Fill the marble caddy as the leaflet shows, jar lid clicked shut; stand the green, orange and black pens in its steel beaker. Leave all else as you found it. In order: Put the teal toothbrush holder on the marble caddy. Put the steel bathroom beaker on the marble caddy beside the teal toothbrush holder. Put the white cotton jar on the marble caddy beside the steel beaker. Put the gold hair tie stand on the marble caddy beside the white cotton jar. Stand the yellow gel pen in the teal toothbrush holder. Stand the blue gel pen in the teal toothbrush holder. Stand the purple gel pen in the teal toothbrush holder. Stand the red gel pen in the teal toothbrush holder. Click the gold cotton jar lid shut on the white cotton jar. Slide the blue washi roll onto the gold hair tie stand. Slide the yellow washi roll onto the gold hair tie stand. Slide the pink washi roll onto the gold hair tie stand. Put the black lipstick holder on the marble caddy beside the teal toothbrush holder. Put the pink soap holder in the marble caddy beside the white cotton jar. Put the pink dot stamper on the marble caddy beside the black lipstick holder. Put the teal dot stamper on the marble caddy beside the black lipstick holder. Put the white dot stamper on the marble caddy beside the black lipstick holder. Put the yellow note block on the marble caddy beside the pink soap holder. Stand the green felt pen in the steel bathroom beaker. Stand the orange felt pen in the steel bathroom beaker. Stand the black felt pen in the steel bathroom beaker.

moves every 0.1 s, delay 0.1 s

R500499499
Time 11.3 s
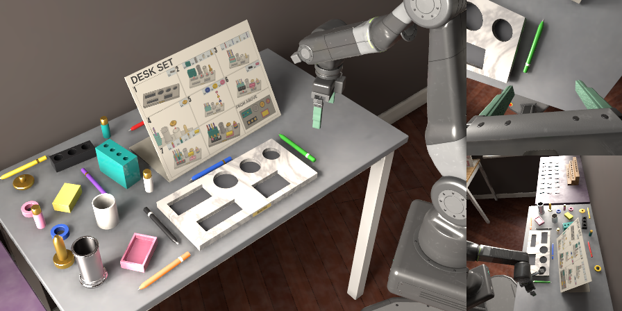C543 R558753566500600500541500591110e595635505

R500497499
R501492499e500492500
R501484499e500484501
R500478500e500479500
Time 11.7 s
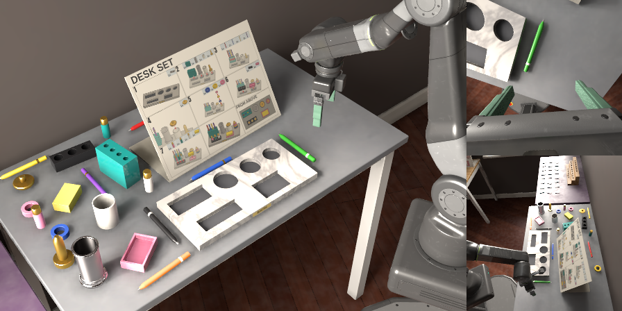C543 R558749566500600500541500591110e595632505

R500474499e502478498
R500475499e502478498
R501477499e501479499
R501479499e500480500
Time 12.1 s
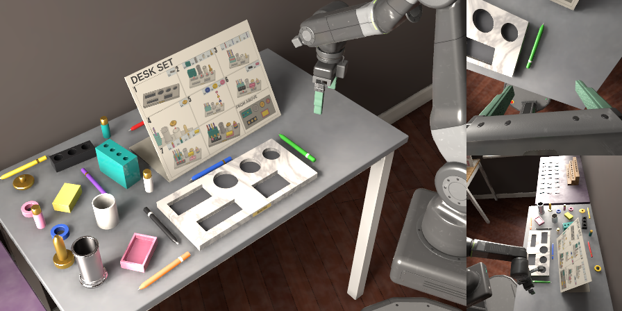C543 R558738566500600500541500591110e595622504

R501480499e500480501
R500479499e500480500
R500480499e500480500
R500480499e499480501
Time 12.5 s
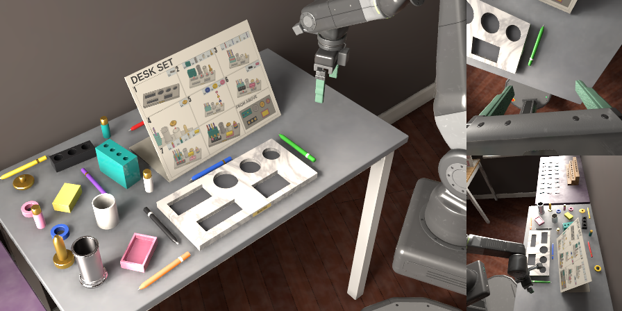C543 R557730566500600500541500591110e595613504

R501483499e498480502
R501488500e497483503
hold
R500498499
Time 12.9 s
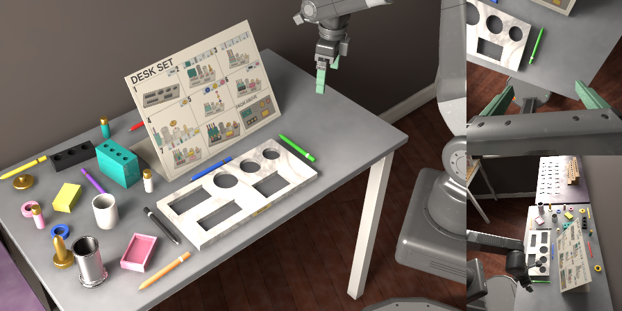C543 R558725566500600500541500591110e594607505

hold
hold
hold
hold
B503504497
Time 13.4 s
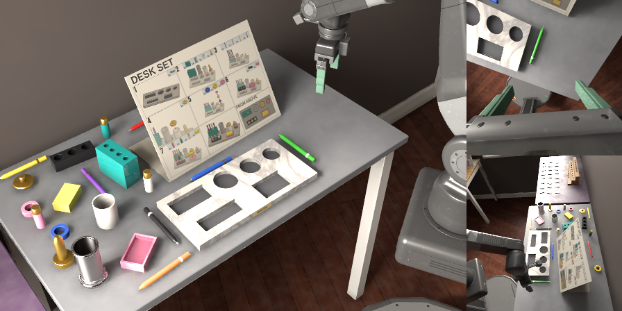C543 R557724566500600500541500591110e595607505

B508511491
B514519485
B520526480
R499500499 B525533475
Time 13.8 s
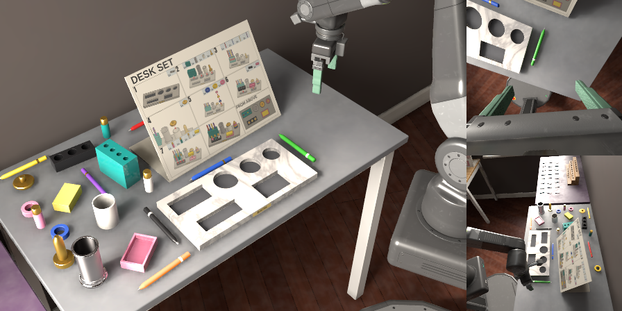C543 R554724565500600500544500590110e588607502

B530538470
B534543466
B537547462
B539550460
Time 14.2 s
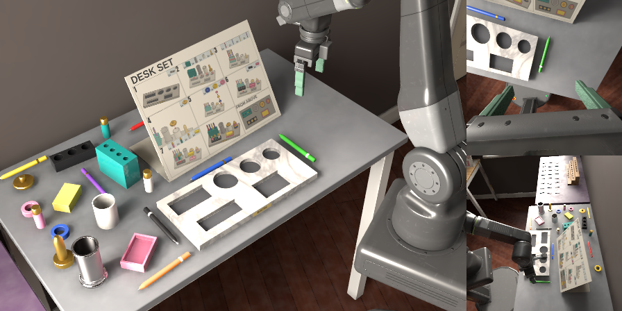C543 R544724563500600500552500586110e576607498

B541552458
B543554457
B543554456
B542553457
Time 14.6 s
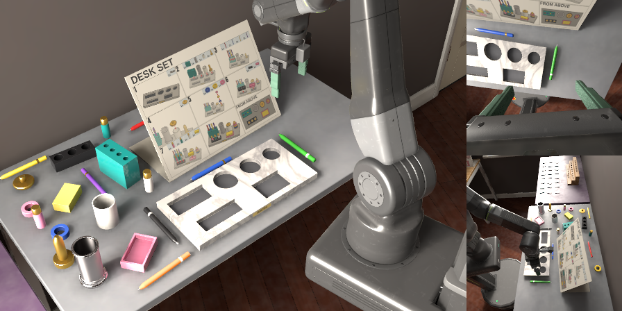C543 R529724561500600500564500577110e548607492

B541552459
B539550461
B536546463
B532541467
